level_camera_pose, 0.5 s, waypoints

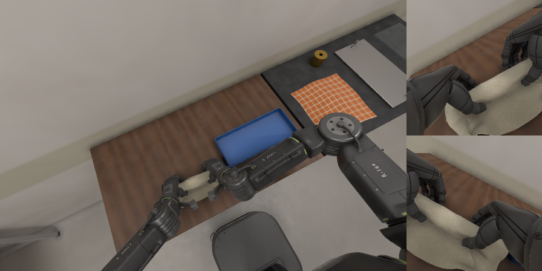R -21 703 133, -28 95 -13, -41 0 91, 31, tips 13 11 105, 18 55 106, 3 55 106, -10 55 103, -23 51 92. L -108 703 94, 28 95 13, 40 0 -92, 31, tips 12 -11 105, 17 -54 107, 3 -56 107, -10 -56 102, -23 -56 92. Base. Camera 720, -4 92 38, 100 5 0
R495676283472595487459500591031t500500500i500500500m500500500r500500500l500500500 L473676274528595513540500408031t500500500i500500500m500500500r500500500l500500500 B500500500

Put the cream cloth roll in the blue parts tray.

R495676283472595487459500591016t500507499i500493499m501491499r500490499l501492500 L473676273528595513540500408014t506451478i499526488m501513493r501512497l500507500
